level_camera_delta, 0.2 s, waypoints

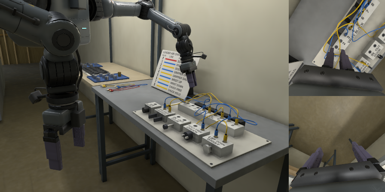R -185 298 477, 0 100 0, 23 0 97, 94. L 263 291 1136, 26 95 -17, -56 1 -83, 22. Base. Camera 456, 0 30 95, 100 -1 0

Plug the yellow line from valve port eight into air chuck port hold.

R500500500 L475504521511504515500 B500500500
